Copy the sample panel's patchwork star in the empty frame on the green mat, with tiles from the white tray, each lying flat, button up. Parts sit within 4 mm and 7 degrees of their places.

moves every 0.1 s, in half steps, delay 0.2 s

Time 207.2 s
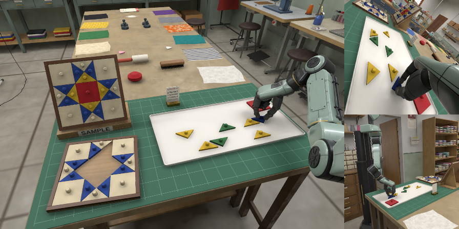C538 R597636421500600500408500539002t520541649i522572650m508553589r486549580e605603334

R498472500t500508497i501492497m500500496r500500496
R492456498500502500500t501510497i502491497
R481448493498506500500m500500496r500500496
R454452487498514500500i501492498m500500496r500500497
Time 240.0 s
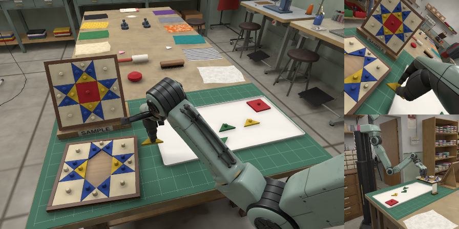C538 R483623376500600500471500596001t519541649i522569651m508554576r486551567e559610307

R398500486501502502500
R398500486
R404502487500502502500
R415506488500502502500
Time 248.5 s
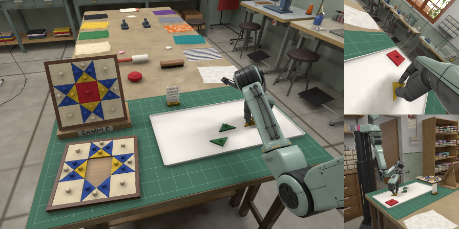C538 R584636416500600500584500554003t520540649i521574650m508552589r486549580e582611318

Rt500502499i500499499
Rt500505498i500496498m500500499r500500498
Rt501509497i501492497m500500496r500500496
R500498500i501491497
R500486500t501509497m500500496r500500497
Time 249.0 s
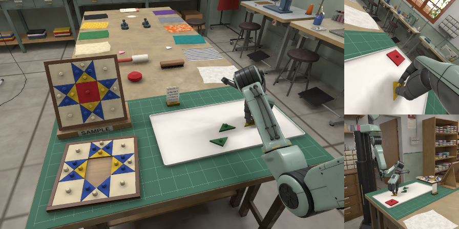C538 R584636416500600500584500554001t520542649i521572650m508552589r486549579e582611318

R498470500m500500496r500500497
R491456496500496500500i501492498m500500496r500500497
R481448491500488500500m500500496r500501497
R467456482500478500500m500500496r500501497
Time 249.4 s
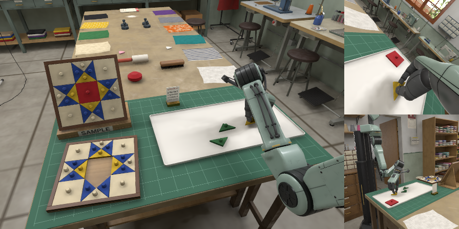C538 R584633416500600500584500554000t520543648i521571649m508552584r486549575e581611319

R453468474500470500500
R443482470500466500500m500500497r500501497
R439490471500464500500
R439498471498464500500m500501498r500501497
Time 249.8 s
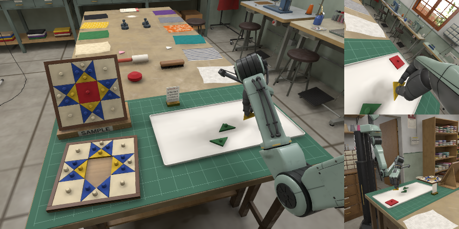C538 R577624412500600500574500567000t520543648i521571650m509552579r486550571e580611318

R440500469498464501500
R440500469500462502500
R440500469500462502500
R440500469500464502500
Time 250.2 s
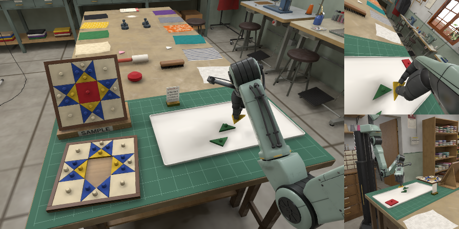C538 R563623405501600500553500585000t520543648i521571650m509553576r486551568e579613312

R440500469500464502500
R440500469500462502500
R442500469500462502500
R441500471500464502500
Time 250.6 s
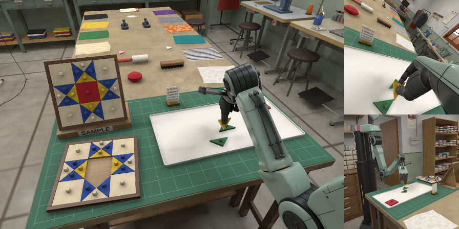C538 R550622399500600500527500596000t520543648i521571650m509553576r486551567e579614306

R440500469500464500500
R440500469500462500500
R440500469500462502500
R442500469498464501500
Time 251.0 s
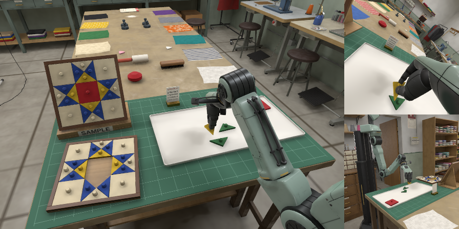C538 R536622392501600501498500600000t520543648i521571650m509553576r486551567e579615302

R441500471498464501500
R439500471500462502500
R440502469500464502500
R442500469500464502500
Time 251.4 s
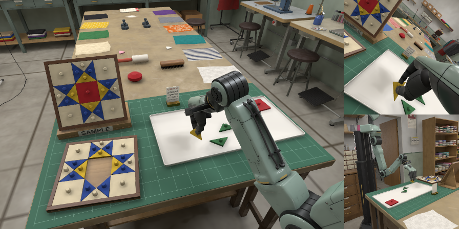C538 R523622385501600500469500595000t520543648i521571650m509553576r486551567e578615302

R441500471500462502500
R439500471500462502500
R439500471500464502500
R440500469498464501500
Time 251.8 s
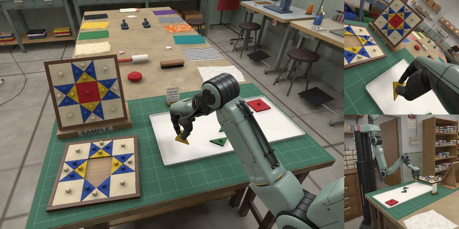C538 R509622378501600501443500582000t520543648i521571650m509553576r486551567e575615302

R442500469498464501500
R441498471500464502500
R439500471500462502500
R439500471500462502500
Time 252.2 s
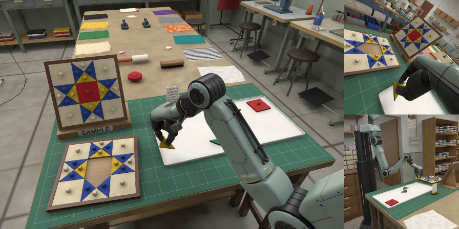C538 R495623371500600500422500563000t520543648i521571650m509553576r486551567e571613305

R442500469500464500500
R440498469500464500500
R439500471498464501500
R439500471498464501500
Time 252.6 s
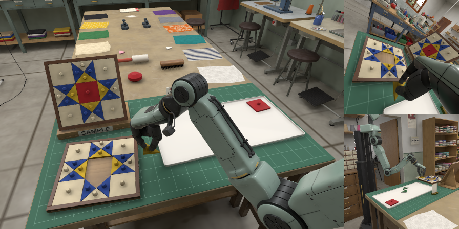C538 R482623365501600501408500538000t520543648i521571650m509553576r486551567e565611308

R441498471500462502500
R441498471500462502500
R440500469500464502500
R440500469500464502500
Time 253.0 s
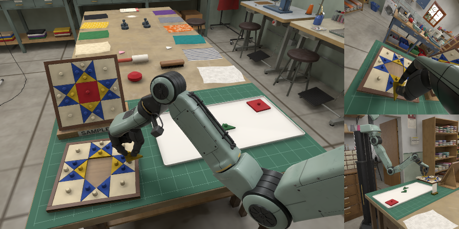C538 R468622358500600500401500510000t520543648i521571650m509553576r486551567e556607312

R439502471500464500500
R443504474500466500500
R449506473500468502500
R458514478500474502500
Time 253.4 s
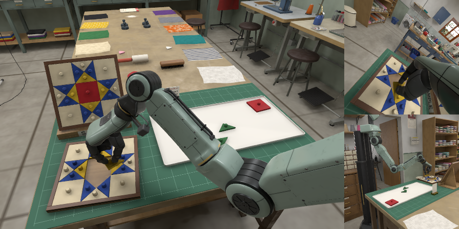C538 R454623351501600501402501482000t520543648i521571650m509553576r486551567e546601316

R467522484500480502500
R483526492
R496526499500498502500
R502518500
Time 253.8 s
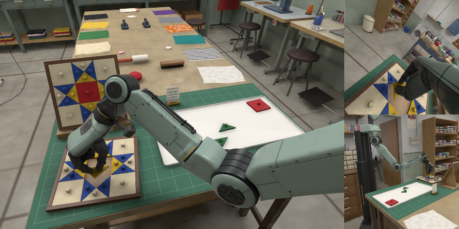C538 R445626346500600500408500461000t520543648i521571650m509553576r486551567e539596318

R502506500500500500500
hold
hold
hold
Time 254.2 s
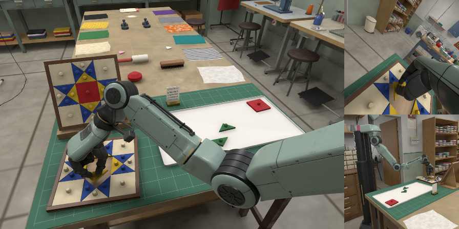C538 R444630346500600500408500460000t520543648i521571650m509553576r486551567e539597318

hold
hold
Rt501507498i502491497m500501499r500501500
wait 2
R501508502
R501518502
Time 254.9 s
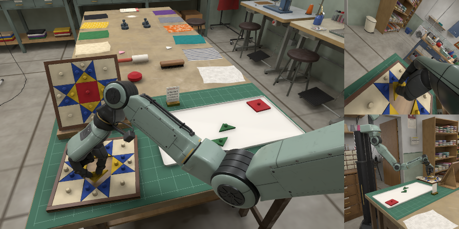C538 R444630346500600500408500460000t520543648i522571649m509554576r486552567e539597318

R502522500
R502520499
R501514496
R501508494
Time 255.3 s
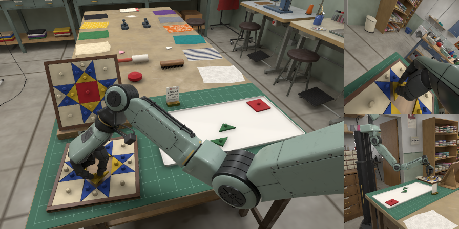C538 R444633346500600500408500460000t520543648i522571649m509554575r486552567e540597317

R502504492
R502502492
R501502496
R500504498
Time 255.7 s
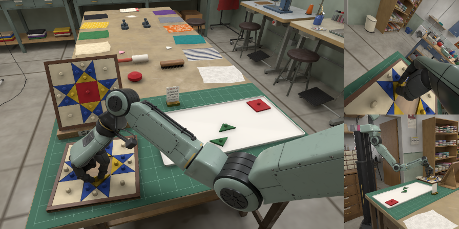C538 R445635345500600500408500460000t520543648i522571649m509554575r486552567e541598316

hold
hold
hold
R500500500500502500500
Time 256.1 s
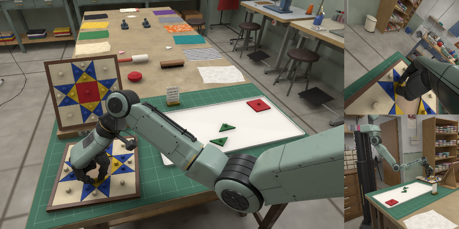C538 R445636345500600500408500460001t520543648i522571649m509554575r486552567e541599316

R500500502500506500500
hold
hold
hold
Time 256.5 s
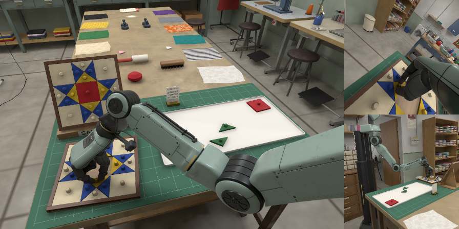C538 R445636345500600500407500463001t520543648i522571649m509554575r486552567e541599316

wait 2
Rt501504499i500496499
Rt500499500i500499500
Ri500501500
hold
Rt500499500i500501500
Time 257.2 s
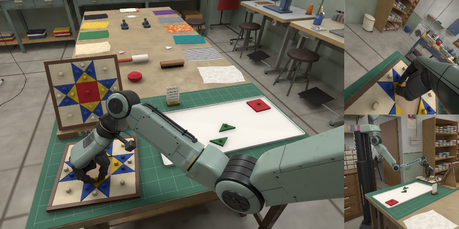C538 R445636345500600500407500463002t520541648i522571650m509554575r486552567e541599316

Ri500501500
Rt500495500i499505500
Rt500496500i499504500
Rt500495500m500499505r500498504
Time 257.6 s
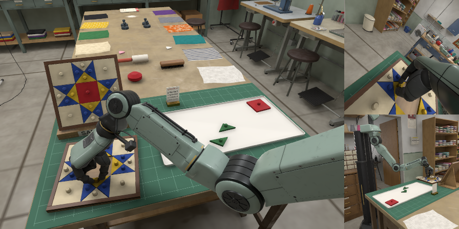C538 R445636345500600500407500463004t519540648i522573650m509554575r486552567e541599316

Rm500498509r500497508
R500490500i499501500m499499509r500497508
R500474500r500499506
R511460507500504500500m500501504r500500505
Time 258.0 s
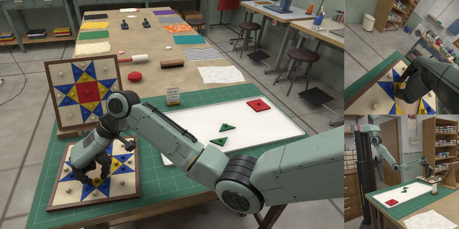C538 R445636345500600500407500463011t519535648i521577650m509552582r486549573e541599316

R528454519500512500500m500500503r500500503
R552464533500520500500m500500503
R573478546498526500500r500500501
R585490556498532500500m500500502
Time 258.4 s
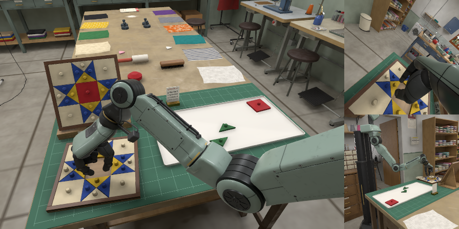C538 R449627348499600501405500469012t519535648i520578650m508553587r486549579e542599316

R589498558500534498500
R589502558500534498500
R589502558500534498500
R589502558499534498500
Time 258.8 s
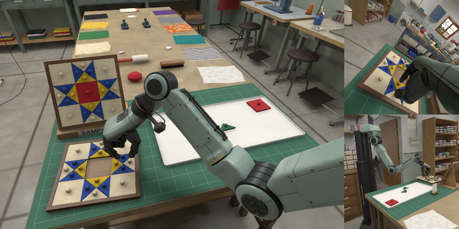C538 R468625359499600500400499493011t519535648i520578650m508553589r486549580e554605316

R589500558499534498500
R590502561500536498500
R591502559500536498500
R591502559500534498500
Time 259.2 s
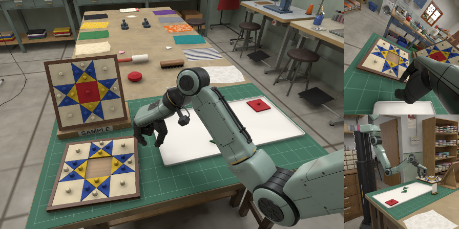C538 R488625372499600500402499519011t519535648i520578650m508553590r486549580e565609314

R591502559500534498500
R588502560500534498500
R588500560500534498500
R591500559500536498500
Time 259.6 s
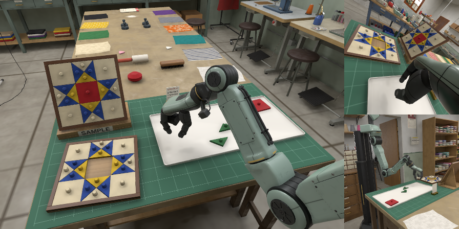C538 R508625385499600500410499545011t519535648i520578650m508553590r486549580e574612313

R591502559500536498500
R589502558500534498500
R591502559500534498500
R590500561500534498500
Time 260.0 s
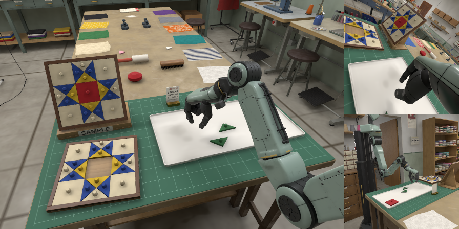C538 R528625398499600499426499567011t519535648i520578650m508553590r486549580e579613313

R588500560500536498500
R589500558501536496500
R591500559501534496500
R590500561502534499500
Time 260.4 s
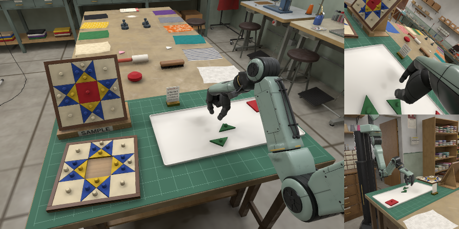C538 R548625411499600499446500584011t519535648i520578650m508553590r486549580e584612316

R590502561502536499500
R590500561500536498500
R589500558500534498500
R589500558502534499500
